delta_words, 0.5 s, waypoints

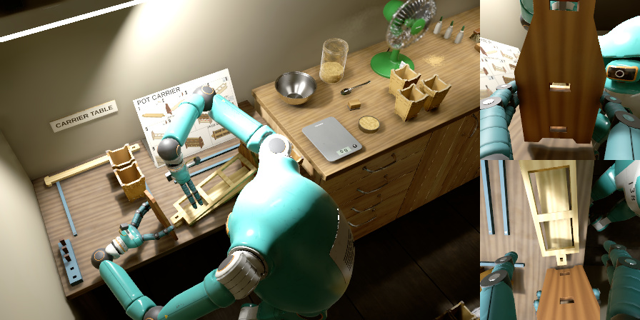R -217 1275 980, 13 99 8, 55 -1 -83, 126, tips 0 -75 145, 12 74 146, -12 74 147. L -317 1329 901, 77 -13 62, 63 -1 -78, 119, tips 0 68 146, 12 -68 147, -12 -68 147. Base. Camera 1443, -2 75 66, 100 2 0

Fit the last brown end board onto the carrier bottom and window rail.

R right 13 down 103 away 15 tipaway 2 ccw 5 tipright 3t500501500i500500500m500500500 L right 0 close 15t500470503i500524504m500524504
